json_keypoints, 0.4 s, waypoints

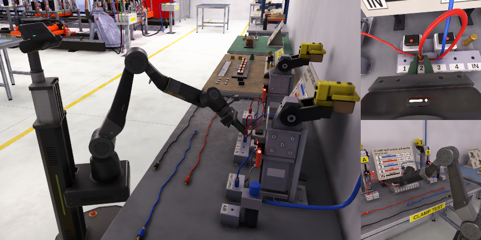R 714 -122 923, 67 -27 -69, -38 -93 0, 15. Base. Camera 249 -1300 1548, 13 90 -42, 99 -14 -1
{"arm": {"points": [633.5, -88.9, 1006.0, 720.2, -105.6, 922.8, 707.2, -137.6, 922.8]}, "base": [0.0, 0.0, 0.000]}

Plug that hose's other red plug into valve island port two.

{"arm": {"points": [636.1, -91.4, 991.2, 716.7, -113.2, 904.4, 709.1, -131.9, 904.4]}, "base": [0.0, -0.2, 0.000]}
